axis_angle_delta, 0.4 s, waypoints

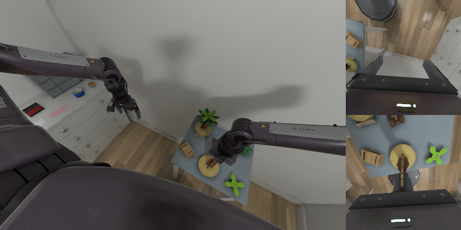R 368 -135 214, 0 0 -100, -29 -96 0, 4. L 427 388 318, 0 0 -100, 0 100 0, 110. Base. Camera 126 25 843, 57 19 -80, 32 -95 0

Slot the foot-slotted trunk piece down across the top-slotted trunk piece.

right position: 0.0 0.0 -3.6; rotation: 0.66 -0.75 -0.08 0.2; gripper: 0.0
left position: 0.0 0.0 0.0; rotation: 0.74 -0.68 -0.01 0.1
base: 0.0 0.0 0.0
